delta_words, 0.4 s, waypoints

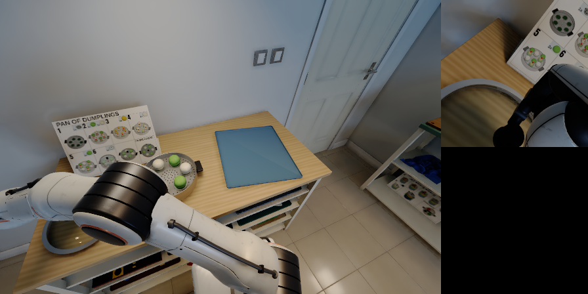R -580 669 327, 0 100 1, -37 0 93, 15, tips 21 39 176, 23 89 178, 10 62 96, -14 58 85, -30 57 77. Base. Camera 748, 0 70 72, 100 0 0

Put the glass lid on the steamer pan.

R right 28 up 81 away 17 cw 2 close 15t502524493i503477492m500500495r499501496l500502496 B500500500
